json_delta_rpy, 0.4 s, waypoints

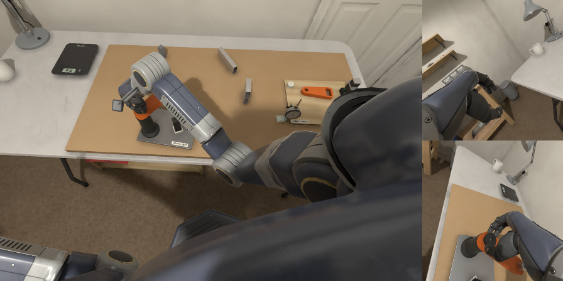R 554 4 163, 0 0 -100, 87 50 0, 24, tips 15 27 124, 24 66 125, 5 67 125, -10 40 60, -21 40 54. L 471 486 231, 42 29 -86, -71 -50 -51, 40, tips 15 -19 125, 24 -74 125, 6 -74 126, -10 -40 66, -21 -39 59. Base. Head -27 63. Camera 89 -28 708, 40 -21 -89, -46 -89 0

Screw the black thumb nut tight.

{"right": {"position": {"x": 0.5, "y": -0.8, "z": 0.5}, "rotation": {"roll": 0.0, "pitch": 0.1, "yaw": -20.0}, "grip": 0.11, "thumb": {"thumb_x": 3.0, "thumb_y": 28.0, "thumb_z": -10.0}, "index": {"index_x": -2.0, "index_y": -15.0, "index_z": -4.0}, "middle": {"middle_x": 1.0, "middle_y": -14.0, "middle_z": -5.0}, "ring": {"ring_x": 0.0, "ring_y": 1.0, "ring_z": -3.0}, "little": {"little_x": -0.3, "little_y": 1.0, "little_z": -2.8}}, "left": {"position": {"x": 0.1, "y": -0.3, "z": 0.2}, "thumb": {"thumb_x": 0.1, "thumb_y": -0.6, "thumb_z": 0.1}, "index": {"index_x": 0.0, "index_y": -0.1, "index_z": 0.0}, "middle": {"middle_x": 0.0, "middle_y": -0.1, "middle_z": 0.0}, "ring": {"ring_x": -0.1, "ring_y": -0.2, "ring_z": -0.4}, "little": {"little_x": -0.1, "little_y": 0.3, "little_z": -1.4}}, "base": {"forward": 0.4, "left": -0.2, "turn_left": 0.0}}
